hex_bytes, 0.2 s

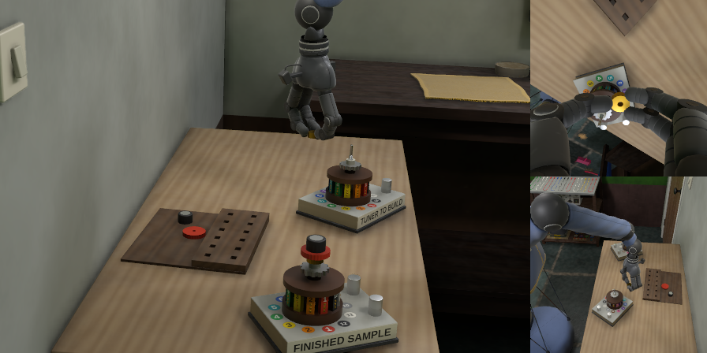R 124 537 1781, 6 100 5, -52 -1 85, 16, tips 0 -20 158, 15 18 160, -15 19 160. Base. Camera 718, 1 33 94, 100 -4 0

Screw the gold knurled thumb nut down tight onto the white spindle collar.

67A7297CF7A57FA3E8FEF800800800800800800800800800800800800
